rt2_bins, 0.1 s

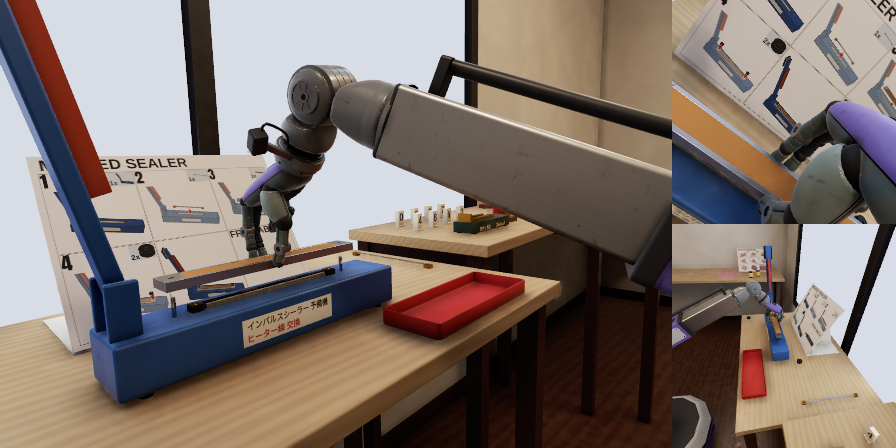R 782 218 117, 0 0 -100, 100 6 0, 31, tips 15 23 122, 24 69 123, 7 69 123, -8 28 65, -17 31 57. Base. Camera 275 528 236, 75 -65 -13, -66 -75 -4

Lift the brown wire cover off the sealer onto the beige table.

0 119 128 130 128 128 126 211 128 128 128 128 128 128 128 128 128 128 128 128 128 128 128 128 128 128
